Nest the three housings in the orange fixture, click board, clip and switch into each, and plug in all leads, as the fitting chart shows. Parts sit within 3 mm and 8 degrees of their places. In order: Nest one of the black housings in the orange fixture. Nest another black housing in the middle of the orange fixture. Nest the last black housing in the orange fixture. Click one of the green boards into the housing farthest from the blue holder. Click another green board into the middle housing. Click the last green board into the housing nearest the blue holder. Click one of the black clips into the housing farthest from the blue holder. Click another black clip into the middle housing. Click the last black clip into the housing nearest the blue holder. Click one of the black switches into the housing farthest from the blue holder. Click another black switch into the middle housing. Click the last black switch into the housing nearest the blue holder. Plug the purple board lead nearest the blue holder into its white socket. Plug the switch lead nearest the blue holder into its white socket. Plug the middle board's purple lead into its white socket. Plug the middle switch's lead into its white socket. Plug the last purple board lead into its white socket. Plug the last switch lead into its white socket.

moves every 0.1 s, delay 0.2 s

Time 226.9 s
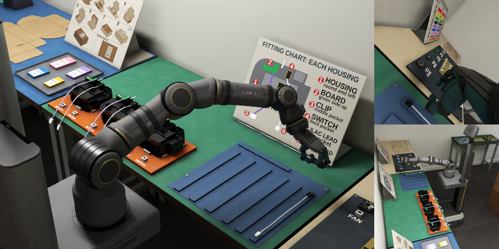C533 R586741564505600495570493429012t514522591i514557592m506537563e489684560

hold
hold
R499508499
R498519498
R496536497
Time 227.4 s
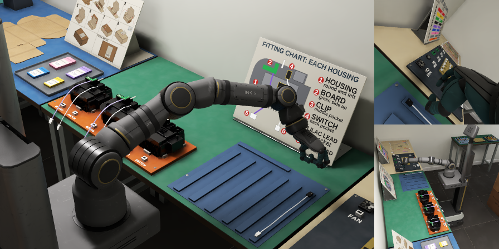C533 R586741564505600495570493429012t514522591i514557592m506537563e489683560

R495546497
R495544497
R496533497
R498518498
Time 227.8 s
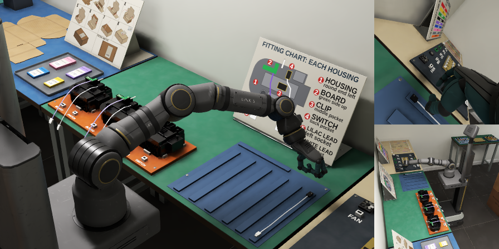C533 R584752564505600495570493429012t514522591i514557592m506537563e489687561

hold
hold
hold
R502505501
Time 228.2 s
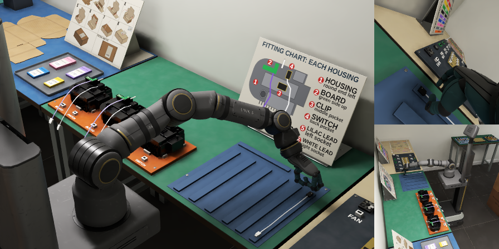C533 R583761563505600495570493429012t514522591i514557592m506537563e489690562

R504511503
R505516503501501500500
R505516502
R503514501
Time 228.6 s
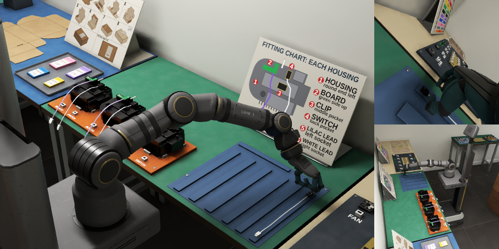C533 R584762563505600495570493429012t514522591i514557592m506537563e490692562

R502511500
R500506500
R500503500
hold
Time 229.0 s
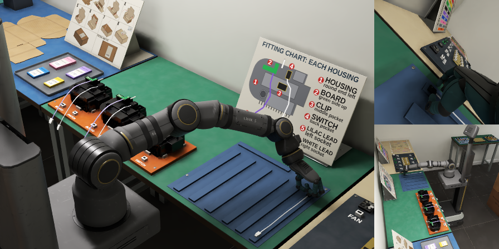C533 R585768564505600495569493428012t514522591i514557592m506537563e492697561

hold
hold
Rt500505500i500495500
hold
Ri501495500
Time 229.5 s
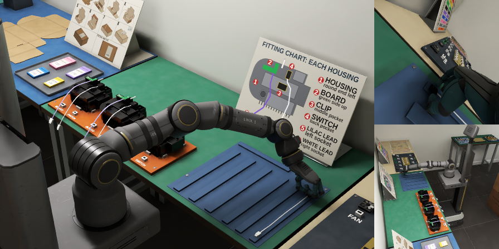C533 R585768564505600496569493428012t514522591i514557592m506537563e492698561

Ri501495500
Rt500501500i501495500
Rt500502500i500495500
Rt500500499i500499500
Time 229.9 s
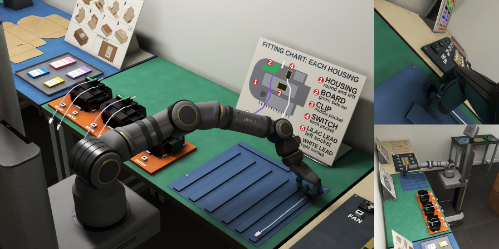C533 R585768564505600496569493428004t515527591i515550592m506537563e492698561

Ri500498498m500500499
Rt501502498i501497498m500500498
Rm500500497
Rt501505498i501495498m500500497
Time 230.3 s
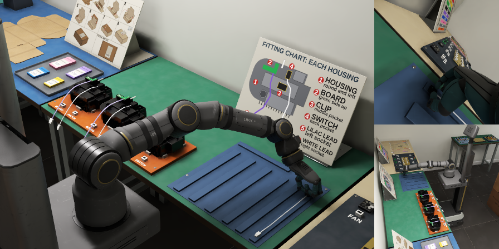C533 R585768564505600496569493428003t514527590i515548592m506537562e492698561

Rm500500497
Rt500506498i500494498m500500497
Rt500507497i501494497
Ri501493497m500500497
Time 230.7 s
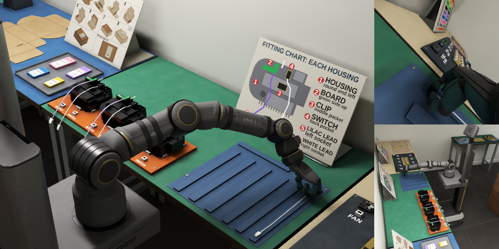C533 R585768564505600496569493428003t515526590i516548591m506537558e492698561

Rt501508497
R500497500
R499492500m500500498
R498481499
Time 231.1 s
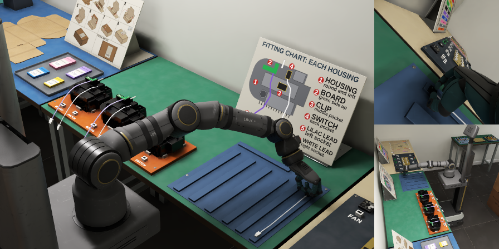C533 R585768564505600496569493428003t515526591i515548592m506537555e492698561

R496469496
R491456491m500501499
R484448485500499500500
R477446479
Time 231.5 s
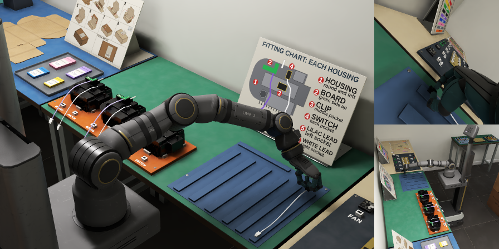C533 R584761564505600496569493428003t515527591i515548592m506537553e491693561

R471449473
R468452469
R465455467
R463456467
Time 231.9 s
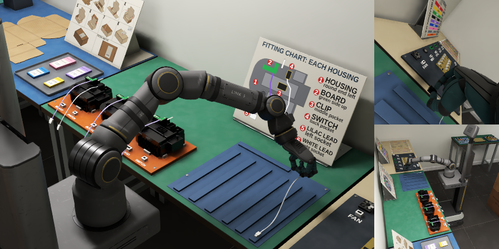C533 R576742556506600496570493429003t515527591i515548592m506538553e481674563

R462456467
R459457469
R456458471
R453463476
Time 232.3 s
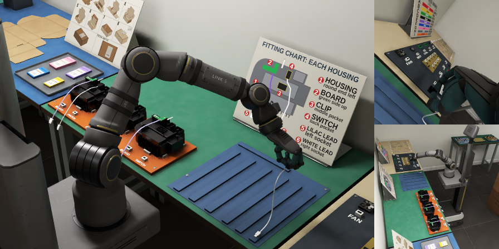C533 R563726544506600496570493429003t515527591i515548592m506538553e468656558

R451470480
R451477485
R457487491e466483459
R463493496e468494484
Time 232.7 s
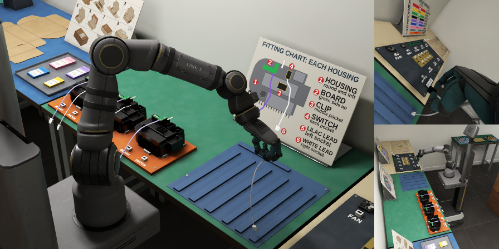C533 R546713536506600496570493429003t515527591i515548592m506538553e452643545

R467494500e463503510
R465491507e458507517
R460492517e455511516
R457495529e456513512
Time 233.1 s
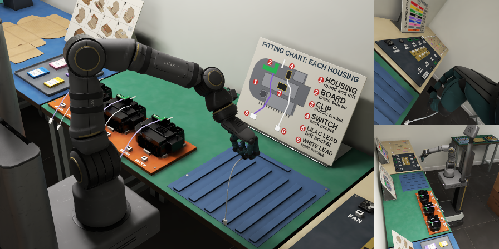C533 R532711535505600496570493429003t515527591i515548592m506538553e439639537

R456497538e460514508
R457498543e465513505
R456499546e469512502
R455499547e473512500
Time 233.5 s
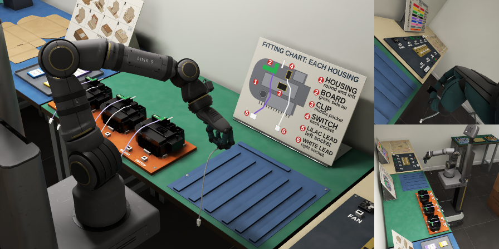C533 R516709545506600496570493429003t515527591i515548592m506538553e423643542

R455500548e476511499
R455500548e481511499
R455500548e484510500
R455499548t500507496i502492495e487510502
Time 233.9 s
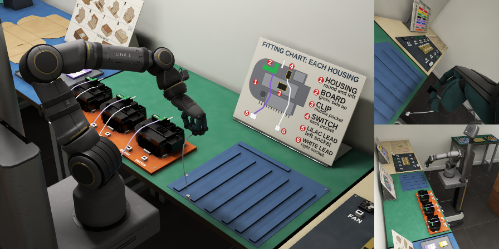C533 R500709561506600495570493429003t515527591i515548592m506538553e412648542

R455499548e493506503
R455500548e496505505
R456500547
R459500544
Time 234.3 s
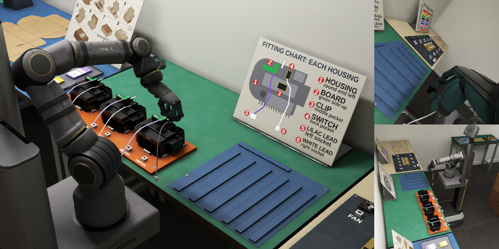C533 R484709578506600495570493429003t514527591i516547592m506538553e406651542

R463501540
R467510535
R472526530
R478543526
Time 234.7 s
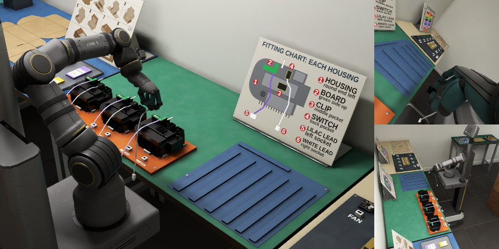C533 R470710592506600495570493429003t515527591i517547592m506538553e405655546

R484555521
R494557523
R508553528
R523542537
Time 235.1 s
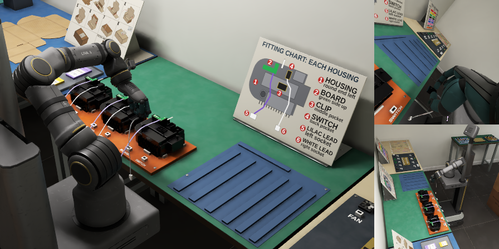C533 R461725603506600495570492429003t514527591i517547592m506538553e402662554

R534530543
R539520547
R542514549
R540513547
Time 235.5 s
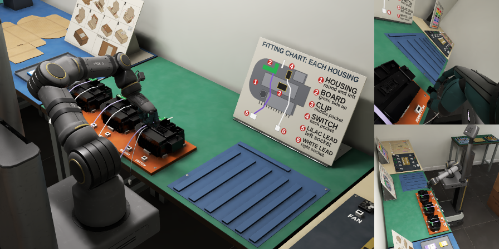C533 R468740616505600495569492428003t514527591i517547592m506538553e407673567

R535512541
R524512529
R510512516
R501510506
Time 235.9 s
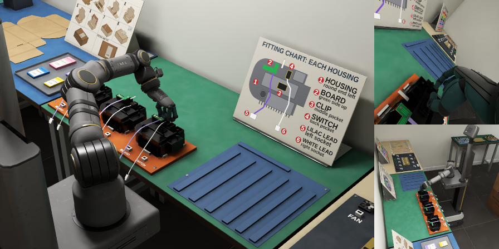C533 R480745631505600494569493428003t514527591i517547592m506538553e424685581

R498505501
R499501500501499500500
hold
hold
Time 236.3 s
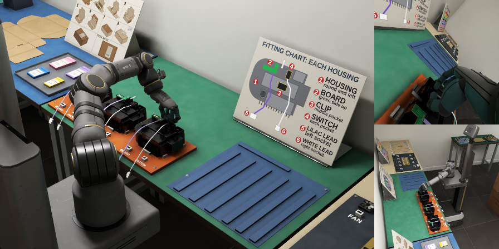C533 R482749635505600495570493429003t514527591i517547592m506538553e429690583

R501499499
hold
hold
Rt501508497i500493496
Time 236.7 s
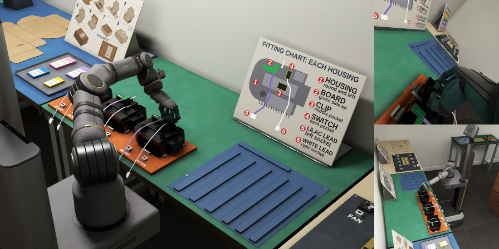C533 R482749635505600496570494429003t514527591i517547592m506538553e428689583

hold
R500500500501501500500
R500502500504502499500
R499503500504503498500
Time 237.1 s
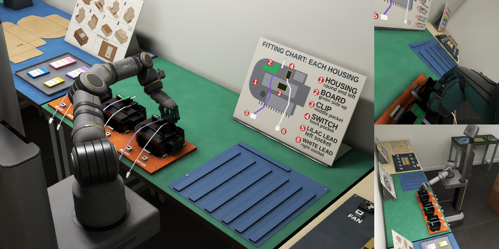C533 R482749635505600496570494429003t514526591i515547592m506538553e428689583

R499504500
R500504500
R501504500501500500500
R501503499
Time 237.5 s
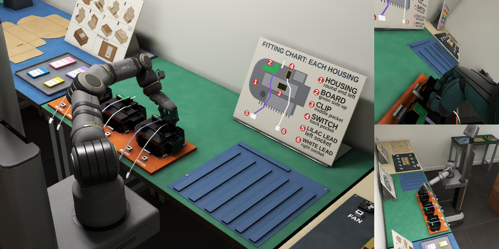C533 R482750635507600499568495427003t514526591i515547592m506538553e427689582

R501502499
R501502500
R501503500
hold
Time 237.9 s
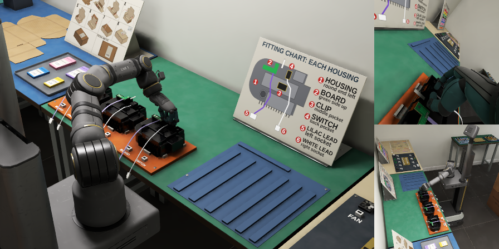C533 R482751635507600500568495427003t515526591i515547592m506538553e427689582

hold
hold
hold
hold
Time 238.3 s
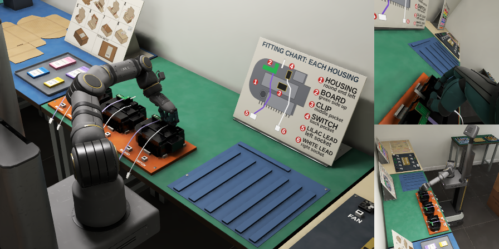C533 R482751635507600500568495427003t515527591i515548592m506538553e427689582

R501499499
R501496499
R500495500
hold
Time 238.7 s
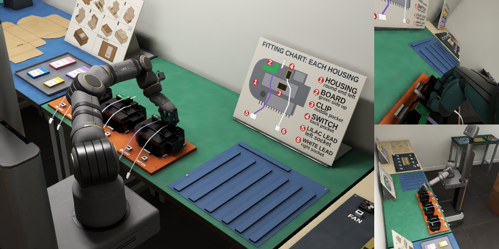C533 R482751635507600500568496427003t515527591i515548592m506538553e427689582

R500500500
R500503500
R500504500
R501503500
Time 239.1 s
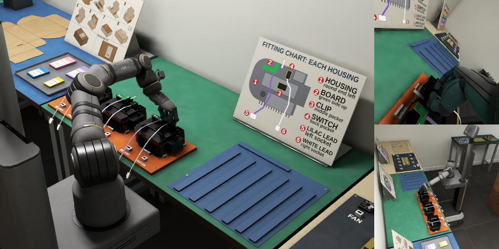C533 R481750635507600500568495427003t515527591i515547592m506538553e427689582

R501502500
R501503500
hold
hold
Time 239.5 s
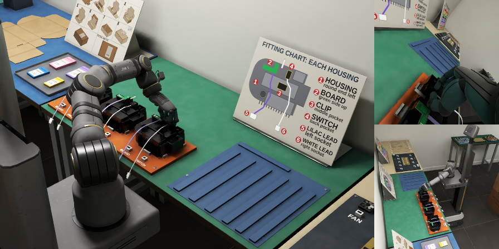C533 R481751635507600500568495427003t515527591i515548592m506538553e427689582

hold
hold
R501499499
R502496498
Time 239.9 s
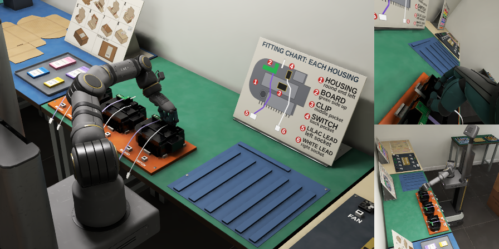C533 R481751635507600500568495427003t515527591i515548592m506538553e427690582

hold
R502497498
R502500498
R501502499
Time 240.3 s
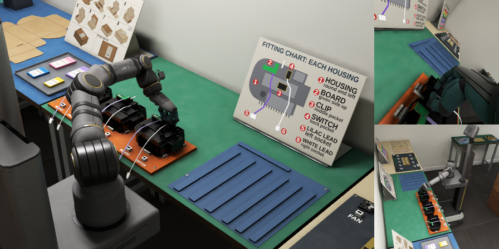C533 R482750635507600500568496427003t515527591i515548592m506538553e427689582

R501503499
R501503500
R501502499
R501502499
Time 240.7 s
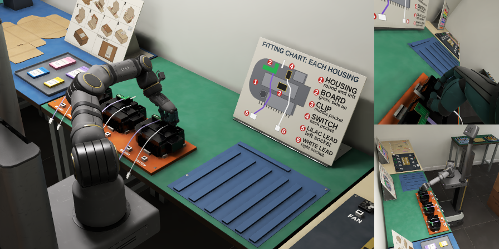C533 R482751635507600500568495427003t515527591i515548592m506538553e427689582

hold
hold
hold
hold
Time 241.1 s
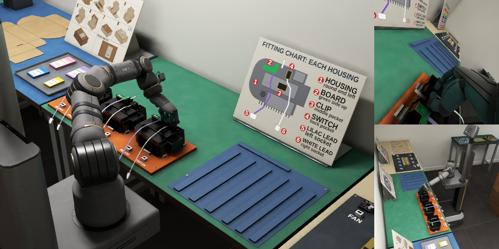C533 R482752635507600500568495427003t515527591i515548592m506538553e427689582

hold
hold
R501499499
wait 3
Rt501504498i501496498
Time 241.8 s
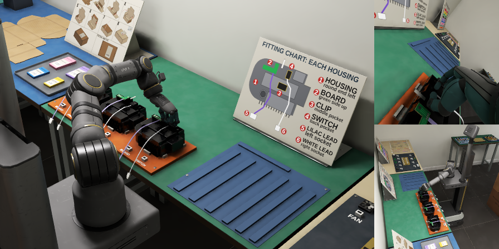C533 R482752635507600500568495427003t515527591i515548592m506538553e427689582

Rt500500499i500499500
Rt500499500i500501500
Rt500498500i500502500
Rt500497500i500503500
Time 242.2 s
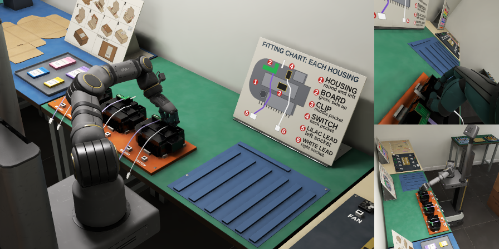C533 R482752635507600500568495427004t515526591i515547592m506538553e427689582

Rt500499500i499504500m500499504
Rt500501500m500500505
Rm500500505
R501498499m500500505
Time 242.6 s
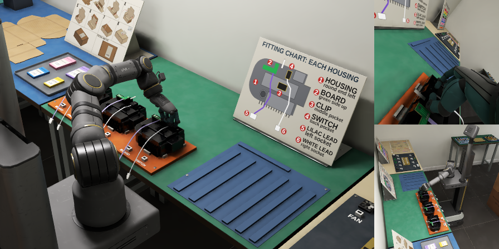C533 R482752635507600500568495427007t515524591i515551592m506537555e427689582

R501495499500499500500m500499504
R501493499500496500500m500499503
R500494500499491501500
R500497500499486501500e486494495
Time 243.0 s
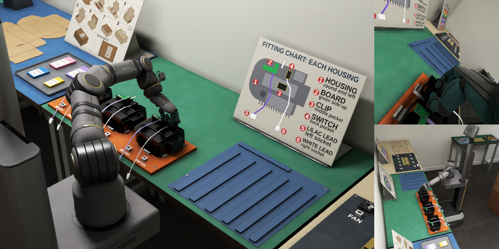C533 R482751635507600500568495427006t515526591i515552592m506536561e427689582

R501499500499482501500
R501500500499480500500
R501499500499479500500
R501499499499480500500t500505500i501494500
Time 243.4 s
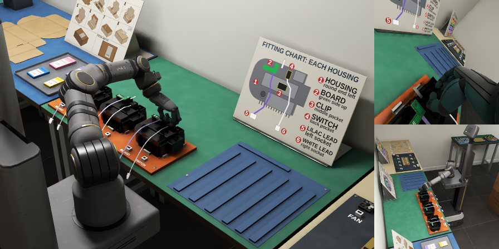C533 R482750635506600500580495441006t515526591i515552592m506536562e422686581

R501499499499480500500
R501499500499480500500i501494500
R500499500499479501500t500503499i501494499
R500500500499479501500t500503499
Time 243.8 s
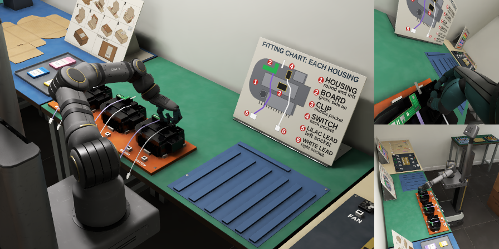C533 R482750635506600500593495463000t515530591i516547592m506536562e417682577

R501500500499480501500t500503500
R501500500499482500500t500503500
R501499500500487500500t500504500
R501499499500491500500t500500499
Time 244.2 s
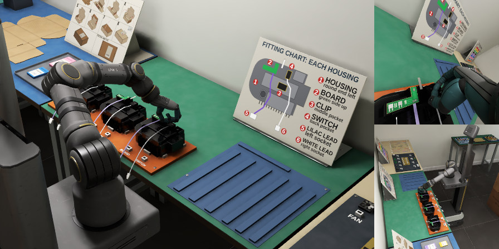C533 R482750635505600500599495485000t515532590i516543592m506536562e414677574

Rt500502498i500497498m500500499
Rm500500498
Rm500500498
Rm500500498
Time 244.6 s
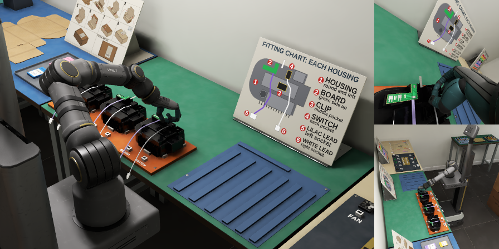C533 R482750635505600500600495499000t514533590i516543591m506536561e414674572

Rm500500498
hold
Rm500501498
R501502500
R501505499
R502508499
R502509499
R501509499
